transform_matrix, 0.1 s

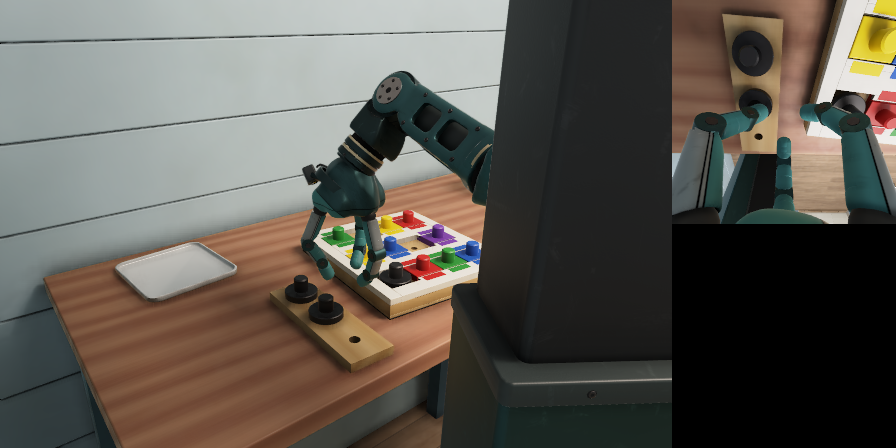R 270 170 78, 0 0 -100, 11 -99 0, 43, tips 0 -29 153, 25 15 152, -26 15 152. Base. Camera -386 212 411, 93 -3 -37, -4 -100 0
matrix: 0.994 0.106 0.003 0.270 0.106 -0.994 -0.005 0.170 0.002 0.005 -1.000 0.078; gripper: 0.043; thumb: 0.000 -0.029 0.153; index: 0.025 0.015 0.152; middle: -0.026 0.015 0.152
base: 0.000 0.000 0.000

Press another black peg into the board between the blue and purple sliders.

matrix: 0.994 0.107 0.000 0.250 0.107 -0.994 0.003 0.197 0.001 -0.003 -1.000 0.069; thumb: 0.000 -0.030 0.152; index: 0.026 0.015 0.152; middle: -0.026 0.016 0.152
